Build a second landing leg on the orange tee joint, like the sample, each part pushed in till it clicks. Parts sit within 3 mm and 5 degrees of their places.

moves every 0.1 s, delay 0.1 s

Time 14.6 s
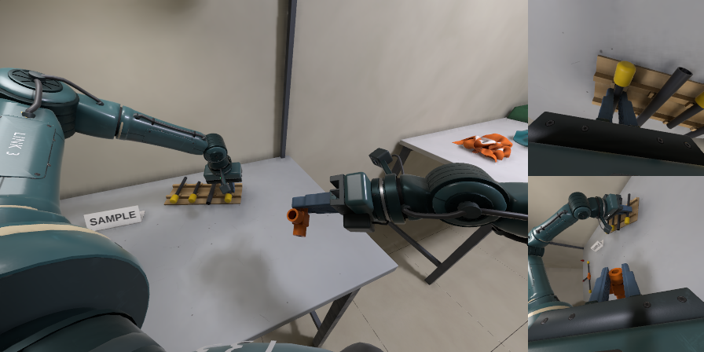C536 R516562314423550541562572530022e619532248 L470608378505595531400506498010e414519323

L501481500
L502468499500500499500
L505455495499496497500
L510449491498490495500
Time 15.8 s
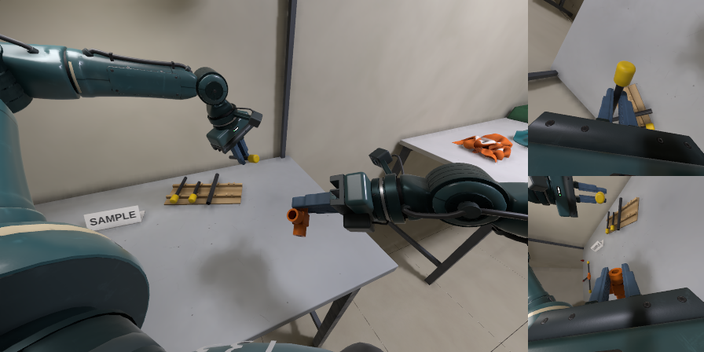C536 R516562314423550541562572530022e619532248 L489567364527594520452532418010e410505314

L526480483485468485500
L527481483483469485500
L529481482482469486500
L529482481482469487500
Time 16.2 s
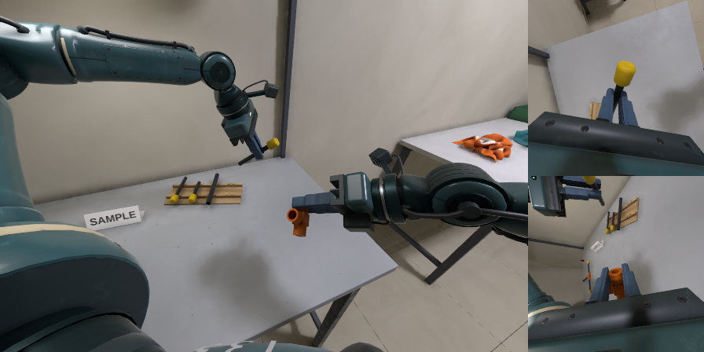C536 R516562314423550541563572530022e619532248 L501559356539591514503514401010e414500313

L529483481481469488500
L529483481479470488500
L529484480478470489500e509495502
L528486479477471489500e506502505
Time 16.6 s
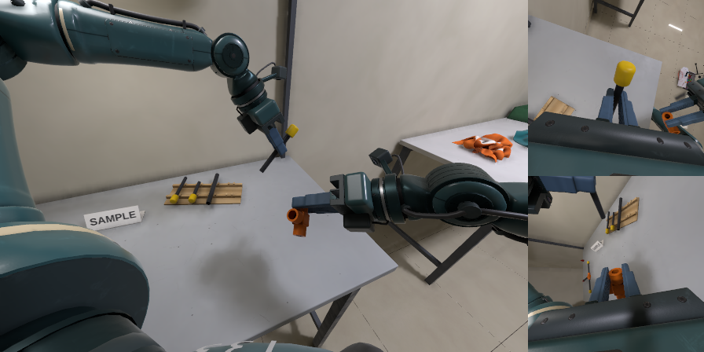C536 R516562314423550541562572531022e619532248 L514551348549587507547480414010e419496313

L526490477476471490500e504503505
L522493475477473491500e502504504
L514500474484482494500e498502501
L506506475491491497500
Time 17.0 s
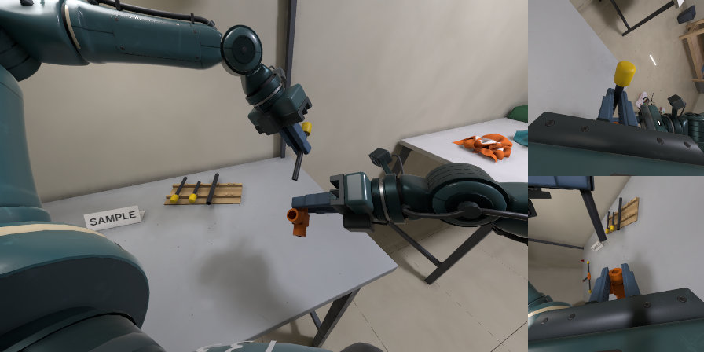C536 R516562314423550541562572531022e619532248 L523549337558581502570451448010e420496314

L501506483
L499504492
L499502497500500500500
hold
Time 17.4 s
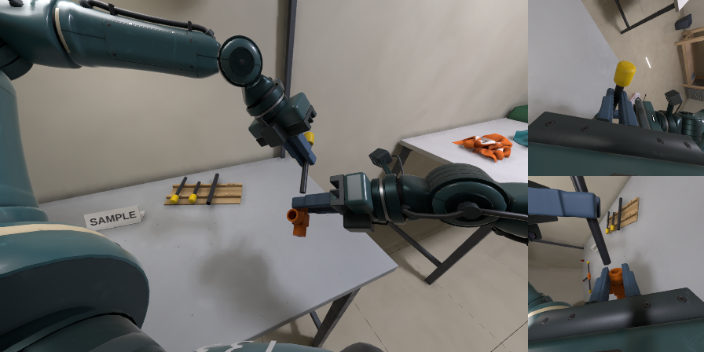C536 R516562314423550541562572530022e619532248 L523550332559581501571449451010e419496313

L500500500
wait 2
L500504499
L500508498499499499500
L500508497
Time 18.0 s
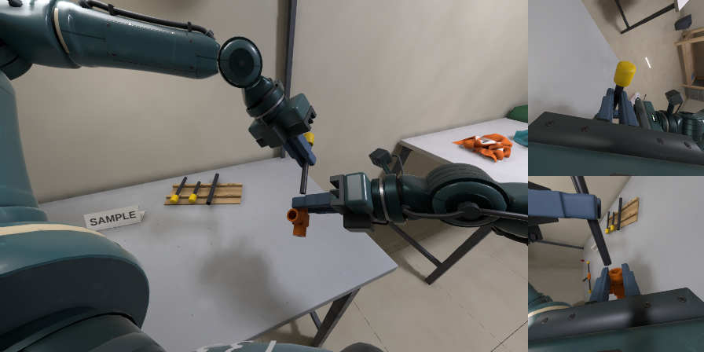C536 R516562314423550541562572531022e619532248 L523552332559581501571449451010e419496313

L499507496
L499505496
L499503496
L499502496
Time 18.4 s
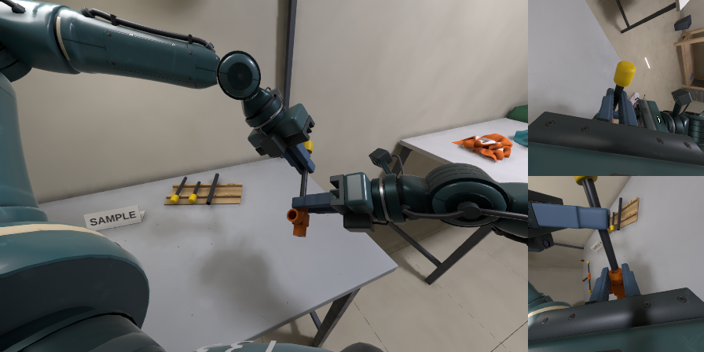C536 R516562314423550541562572531022e619532248 L523554330560580501571448452010e418496313

L499502496
L499503495
L499504495
L500502497
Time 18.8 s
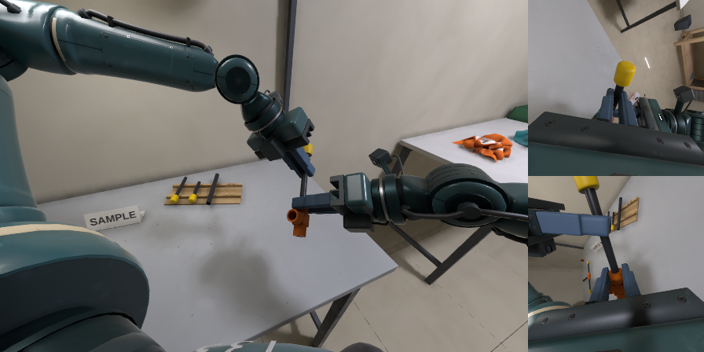C536 R516562314423550541563572530022e619532248 L523556328560580501571448452010e418496313

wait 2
L500500500
hold
L499502498
L499503496
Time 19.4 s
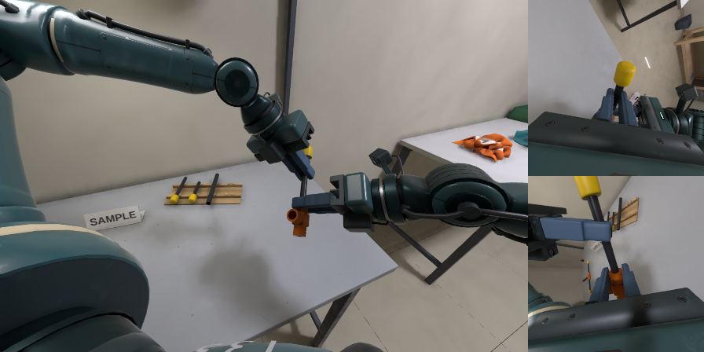C536 R516562314423550541563572530022e619532248 L523556327560580501571448452010e418496312

R500498501 L499504495499500501500
R501496503501501501500 L499505494
R502495504502501501500 L498506495499501502500
R502493506503501501500 L498508494498501502500
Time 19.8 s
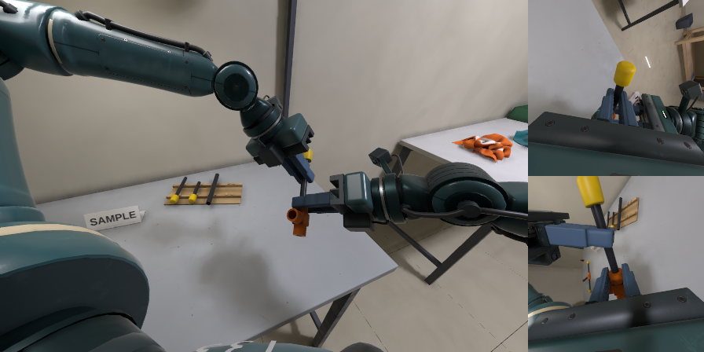C536 R516562314423549541562572531022e619532248 L522557326559581500571448453010e418496312

R503492508503502502500 L498510492498501503500
R504490510504503502500 L497510491
R504489510504503502500 L497510491498502503500
L497510491498502503500
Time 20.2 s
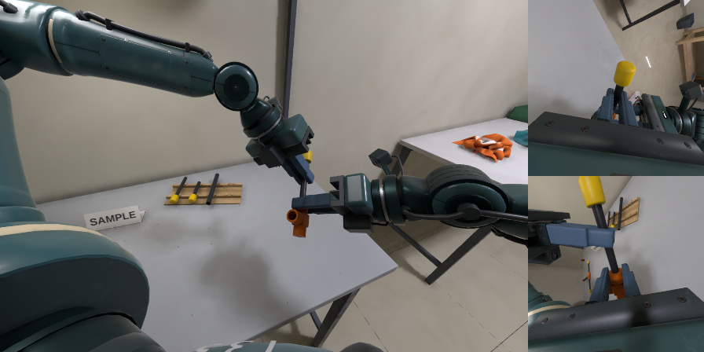C536 R516562314423549541562572532022e619532248 L522557326559581500571448453010e418496312

R503492508502502501500 L498508494499501502500
R503495505501501501500 L500504496500501501500
R502497503500501501500 L500502498501501500500
R501500501500501500500 L501500500
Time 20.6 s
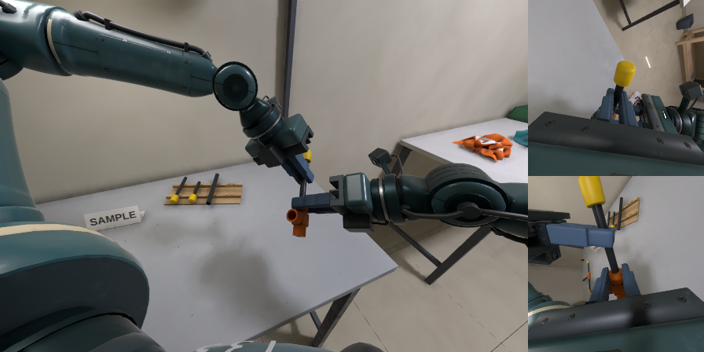C536 R516562314423549540562572531022e619532248 L522557326559581500571448453010e418496312

R500501499499500499500 L501499501501500499500
R499503498 L501498502
R499502498
hold
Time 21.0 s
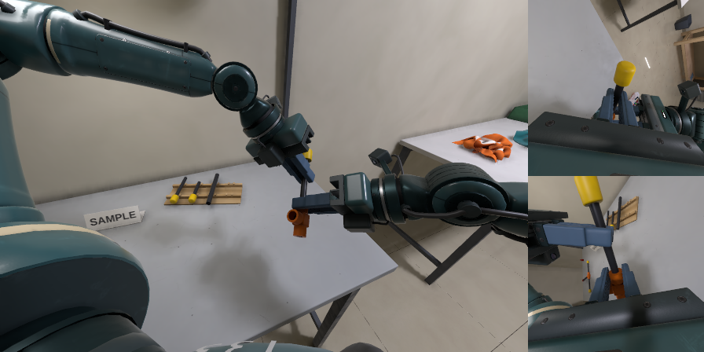C536 R516563314423550540563572530022e619532248 L522557326560580501571448452010e418496312

hold
L501499501
L501498502
R500500500 L501496505
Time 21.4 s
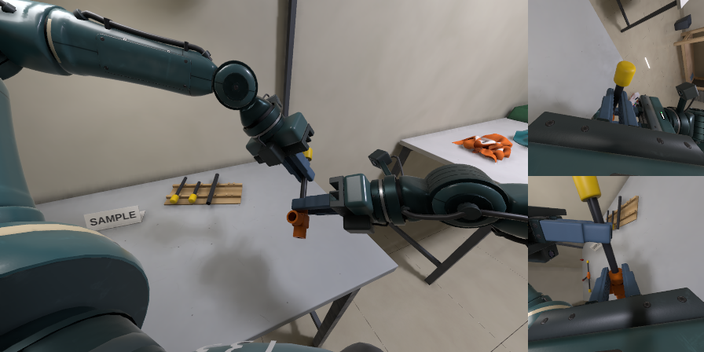C536 R516563313423550540563572530022e619532248 L523556327560580501571448452010e418496312

R500499501 L501495508
L502495508
R500499502501501501500 L502496508500500501500
L501497506
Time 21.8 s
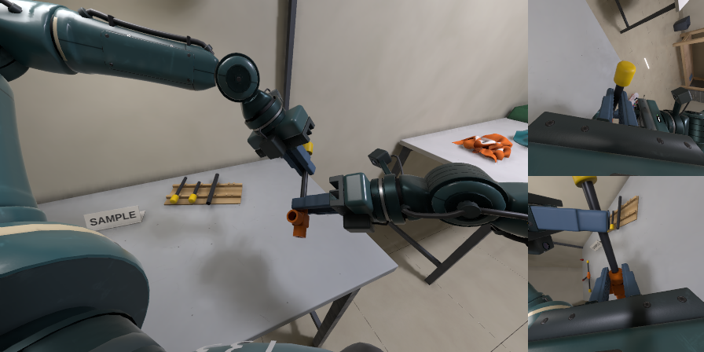C536 R516562314423550541562572530022e619532248 L523554330559580501571448452010e419496313

R501499500500500500500
hold
hold
L500500500
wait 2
L500500500499500500500
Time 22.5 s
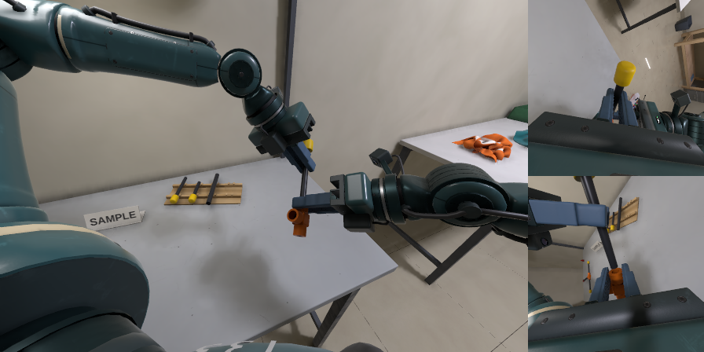C536 R516562314423550541562572530022e619532248 L523554331559581501571448452010e419496313

L500501500498500500500
L500501499
L500501497
L499502496
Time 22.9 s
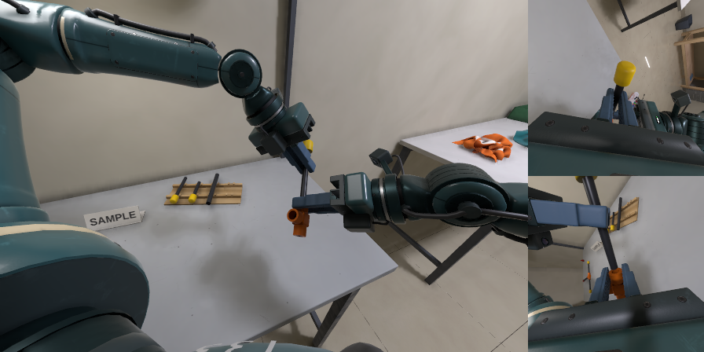C536 R516562314423550540562572530022e619532248 L523554330559581500571447453010e419497313

L499503496
L499503495
L499503495
L499502496
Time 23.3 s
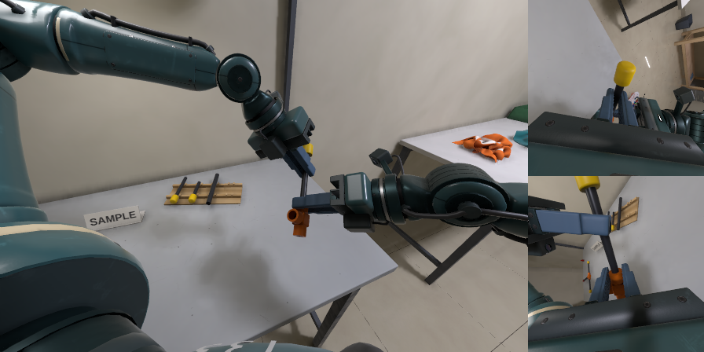C536 R516562314423550540562572530022e619532248 L523555328559581500571448453010e418496313

hold
hold
hold
L500501498
L499503496
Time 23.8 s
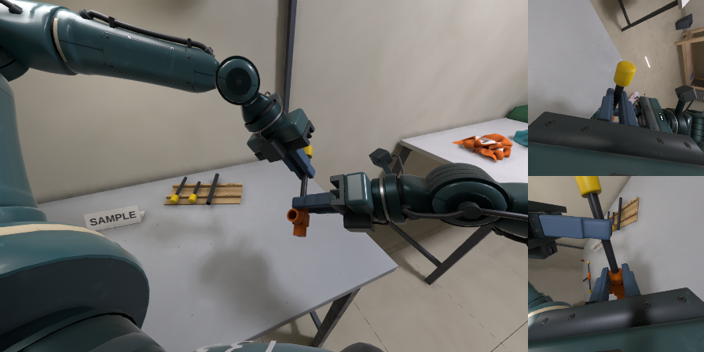C536 R516562314423550540562572530022e619532248 L523556328559581500571448453010e418496313

R500498502501500500500 L499505494499500501500
R501496504502501501500 L498505494499501502500
R501495505502501501500 L498506494499501502500
R503493507503502501500 L498508493498501503500
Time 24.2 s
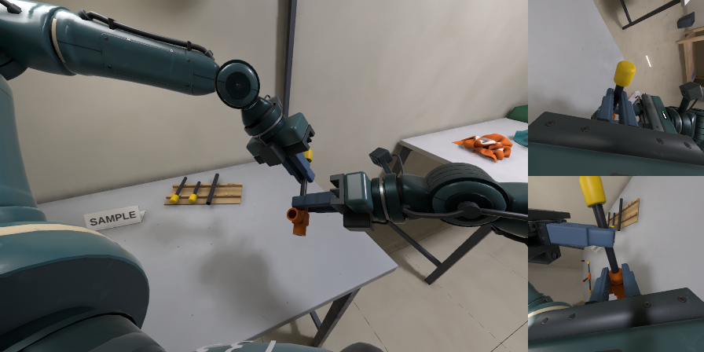C536 R516562314423549541562572531022e619532248 L522557326558581499572448453010e418496313

R503490509504502502500 L497510491497501503500
R504489510 L497512490497502503500
R504488511504503502500
R504489511
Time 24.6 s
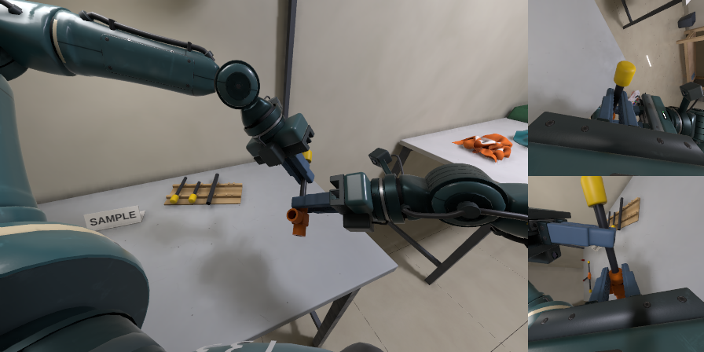C536 R516562314423549541562572531022e619533248 L522557326558581498572448454010e418496313

R504491508503502501500 L498508492499501502500
R503495505502501501500 L500504495500501501500
R502498502500501500500 L500502498500501500500
R501501500499501500500 L501499501501500499500
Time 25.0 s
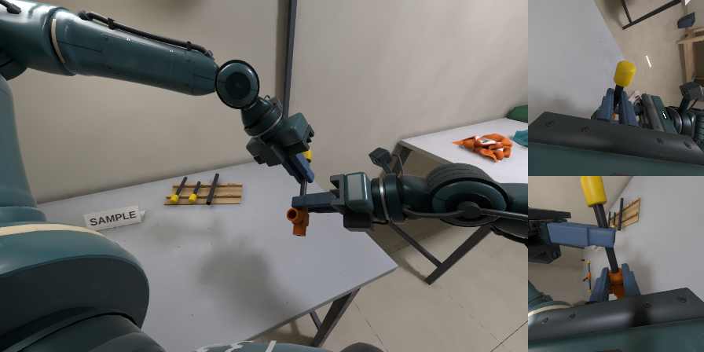C536 R516562314423549541562572531022e619533248 L522557326559581499571448454010e418496313

R499502499499500500500 L501498502
R499503497 L501497502
R500502498499500499500
L501499501500500499500
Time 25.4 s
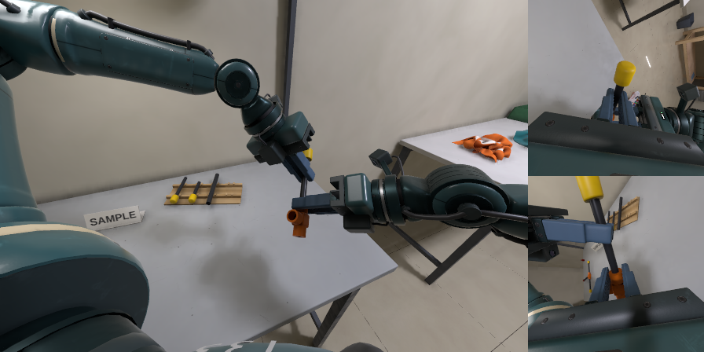C536 R516562314423549540562572530022e619533248 L523556327559581500571448453010e418496313

hold
L500499500
hold
L500499500
L500498502
L501496505
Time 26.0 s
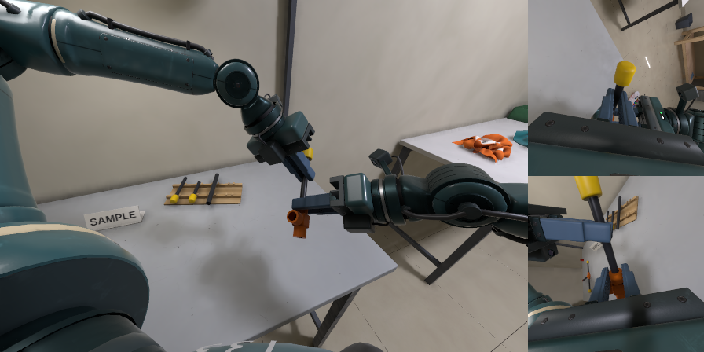C536 R516563314423550540563572530022e619532248 L523556327559581500571448453010e418496313

R500500501 L502495508
R500499501501500500500 L502494509
L501495508
R500499501 L501497506500500501500
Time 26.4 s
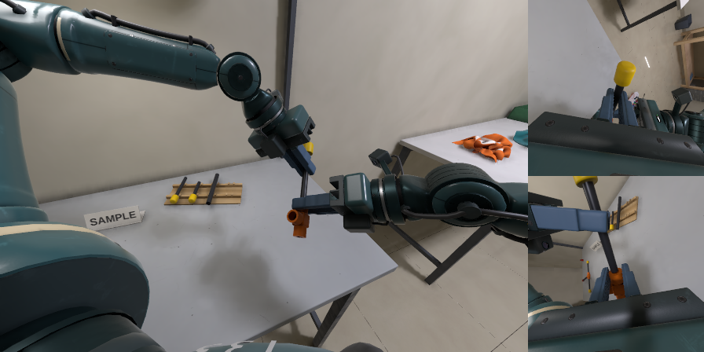C536 R516562314423550540563572531022e619532248 L523554330559580500571447453010e419497314

hold
L500500501
hold
hold
L500502498
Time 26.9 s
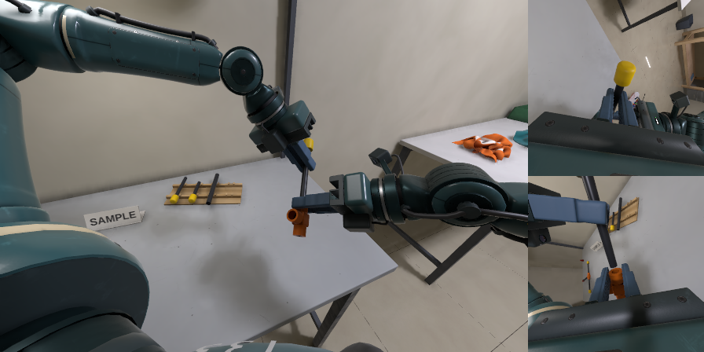C536 R516562314423550541563572531022e619532248 L524553331559581500571448453010e419497314

L499503496
L499503496
L499502497
L499502496
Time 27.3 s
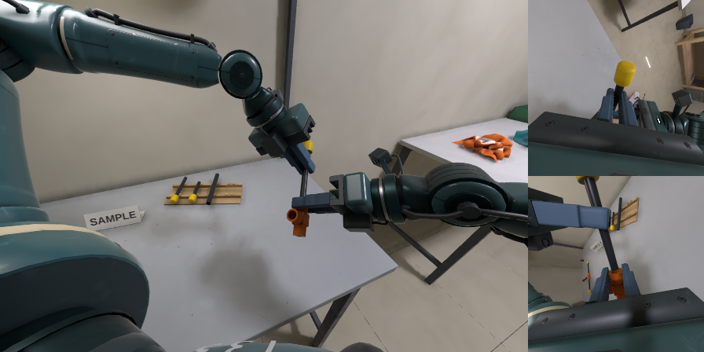C536 R516562314423550541563572531022e619532248 L523555330559581500571448453010e419496313

L499503495
L499503495
L499503495
hold
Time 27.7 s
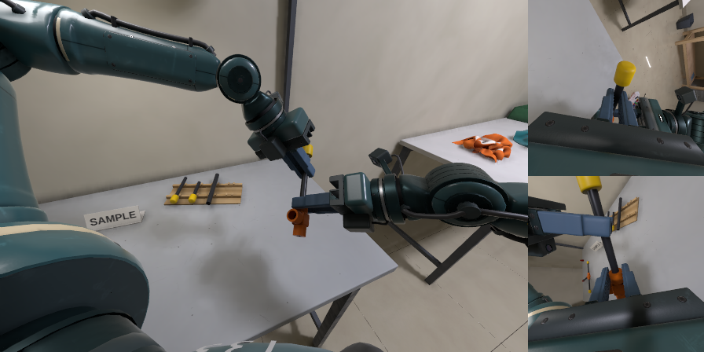C536 R516562314423550541563572531022e619532248 L523556328559581500571448453010e418496313

L500501499
hold
hold
L499501498
R500499500 L499503496
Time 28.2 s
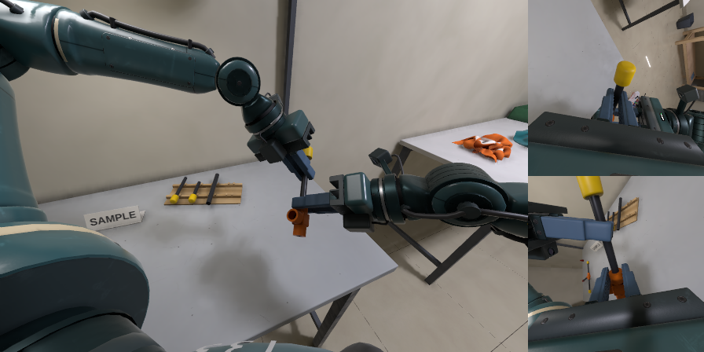C536 R516562314423550541563572531022e619532248 L523556327559581499571448453010e418496313

R501498502501500501500 L499505494499500500500
R501495504502501501500 L498507493499500501500
R502493506502502502500 L498508493498501503500
R503490509504502502500 L497510490
